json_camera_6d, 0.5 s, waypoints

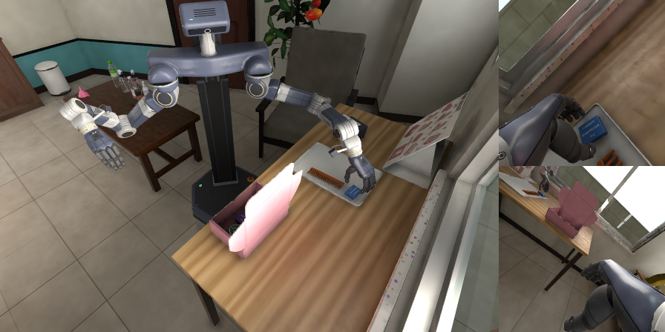R -536 -23 1025, 15 78 61, 73 32 -60, 84, tips 15 -3 124, 21 96 126, 4 96 125, -12 98 122, -27 97 106. L 428 79 1031, 2 71 70, -63 -54 56, 55, tips 16 -12 124, 21 -81 125, 4 -82 126, -13 -82 121, -27 -83 109. Base. Camera 1621, -2 -71 -70
{"right": {"position": [-0.536, -0.023, 1.025], "rotation": [0.660, -0.538, 0.524, 0.735, 0.320, -0.598], "gripper": 0.084, "thumb": [0.015, -0.003, 0.124], "index": [0.021, 0.096, 0.126], "middle": [0.004, 0.096, 0.125], "ring": [-0.012, 0.098, 0.122], "little": [-0.027, 0.097, 0.106]}, "left": {"position": [0.428, 0.079, 1.031], "rotation": [-0.775, 0.457, -0.437, -0.632, -0.536, 0.560], "gripper": 0.055, "thumb": [0.016, -0.012, 0.124], "index": [0.021, -0.081, 0.125], "middle": [0.004, -0.082, 0.126], "ring": [-0.013, -0.082, 0.121], "little": [-0.027, -0.083, 0.109]}, "base": [0.000, 0.000, 0.000]}

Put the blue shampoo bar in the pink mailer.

{"right": {"position": [-0.536, -0.023, 1.025], "rotation": [0.660, -0.539, 0.523, 0.735, 0.320, -0.598], "gripper": 0.084, "thumb": [0.015, -0.002, 0.124], "index": [0.021, 0.096, 0.126], "middle": [0.004, 0.096, 0.125], "ring": [-0.012, 0.098, 0.122], "little": [-0.028, 0.098, 0.106]}, "left": {"position": [0.428, 0.101, 1.053], "rotation": [-0.774, 0.457, -0.438, -0.633, -0.534, 0.561], "gripper": 0.038, "thumb": [0.015, -0.019, 0.124], "index": [0.021, -0.072, 0.125], "middle": [0.004, -0.070, 0.126], "ring": [-0.013, -0.073, 0.121], "little": [-0.027, -0.072, 0.109]}, "base": [0.000, 0.000, 0.000]}
